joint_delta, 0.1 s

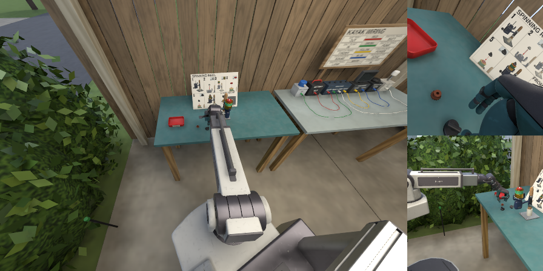R joints 25 83 85 6 -46 -11, 669 -258 85, 0 -1 -100, 95 -30 1, 34, tips 15 23 122, 23 72 123, 6 72 122, -9 31 79, -18 32 71. Torso joints 670. Base. Camera 21 133 826, 56 -31 -77, -48 -88 0

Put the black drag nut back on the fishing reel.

R499478502502522498500t500500500i500500500m500500500r500500500l501500500 B500500500
